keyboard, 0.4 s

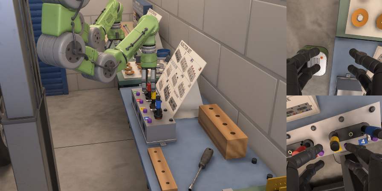R 16 495 1209, 0 100 0, -9 0 -100, 42, tips 18 -29 147, 18 29 147, -18 28 147, -18 -29 146. L -153 484 1638, 0 100 0, 96 0 27, 55, tips 18 36 147, 18 -36 146, -18 -36 147, -18 37 146. Base. Camera 682, -1 41 91, 100 2 0

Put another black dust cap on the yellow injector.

R> r9 s2 L> x1
